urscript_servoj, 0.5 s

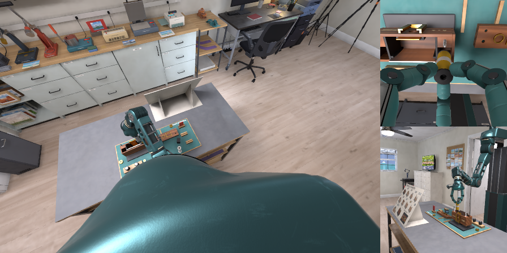R joints -11 20 100 33 -93 136, 494 145 177, -1 3 -100, -42 -91 -2, 18, tips 0 -18 152, 15 9 152, -15 9 153. Torso joints 841. Base. Camera 92 -23 858, 46 -18 -87, -35 -94 0
servoj([-0.1912, 0.3505, 1.7408, 0.5754, -1.6263, 2.3722])
rq_move(223)
set_thumb([0.000, -0.018, 0.152])
set_index([0.015, 0.009, 0.152])
set_middle([-0.015, 0.009, 0.153])
set_torso([0.841])
set_base([0.000, 0.000, 0.0000])

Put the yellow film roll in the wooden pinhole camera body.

servoj([-0.1940, 0.3356, 1.7233, 0.5692, -1.5930, 2.3514])
rq_move(249)
set_thumb([0.000, -0.009, 0.149])
set_index([0.008, 0.005, 0.148])
set_middle([-0.005, 0.000, 0.147])
set_base([0.000, 0.000, -0.0002])
